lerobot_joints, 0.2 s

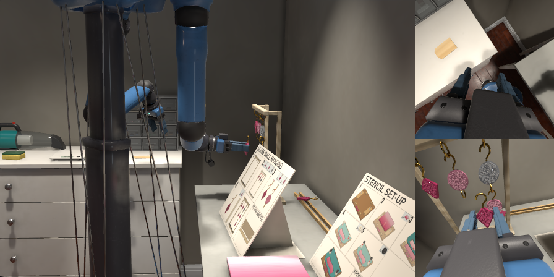R joints -46 -8 86 -84 -87 103, 446 -155 220, 74 -67 -10, -67 -74 -3, 39. L joints 15 -26 138 0 -84 -12, 357 290 254, 45 12 -88, 8 -99 -10, 61. Torso joints 825. Base. Camera -956 -1289 554, 71 68 -16, 69 -72 1
{"right_j1.pos": -46.0, "right_j2.pos": -7.9, "right_j3.pos": 86.1, "right_j4.pos": -84.5, "right_j5.pos": -86.9, "right_j6.pos": 103.3, "right_grip.pos": 41, "left_j1.pos": 14.8, "left_j2.pos": -26.0, "left_j3.pos": 138.0, "left_j4.pos": -0.2, "left_j5.pos": -84.1, "left_j6.pos": -11.9, "left_grip.pos": 64, "t1.pos": 825.0, "forward.pos": 0.0, "left.pos": 0.0, "turn_left.pos": 0.0}

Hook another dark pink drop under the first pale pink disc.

{"right_j1.pos": -43.6, "right_j2.pos": -0.7, "right_j3.pos": 71.9, "right_j4.pos": -89.5, "right_j5.pos": -85.9, "right_j6.pos": 109.4, "right_grip.pos": 34, "left_j1.pos": 14.8, "left_j2.pos": -26.1, "left_j3.pos": 138.1, "left_j4.pos": -0.2, "left_j5.pos": -84.0, "left_j6.pos": -11.9, "left_grip.pos": 64, "t1.pos": 825.1, "forward.pos": 0.0, "left.pos": 0.0, "turn_left.pos": 0.0}
